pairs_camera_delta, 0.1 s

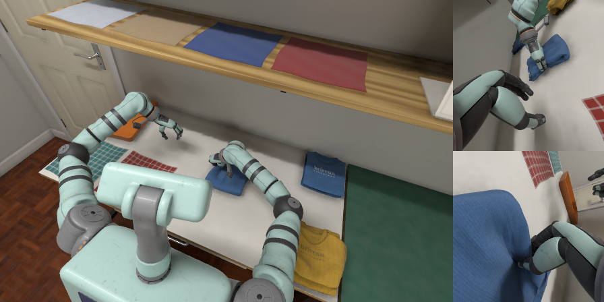R -35 69 1052, 15 44 89, -92 -26 29, 3, tips 10 27 104, 18 41 105, 3 43 107. L -235 -59 995, 4 68 74, -100 2 3, 38, tips 13 -14 104, 17 -64 105, 3 -65 105. Base. Camera 1641, 5 -67 -74

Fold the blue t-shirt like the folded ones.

R: position x=+3 y=-5 z=-6 rotation rx=+0.0 ry=-0.1 rz=+0.0 grip=-3 thumb thumb_x=+8 thumb_y=+42 thumb_z=-24 index index_x=-4 index_y=-27 index_z=-17 middle middle_x=+1 middle_y=-19 middle_z=-12 | L: position x=+0 y=+0 z=+0 grip=-1 thumb thumb_x=+0 thumb_y=+0 thumb_z=+0 index index_x=+0 index_y=+0 index_z=+0 middle middle_x=+0 middle_y=-1 middle_z=-1 | base forward=+0 left=+0 turn_left=+0.0
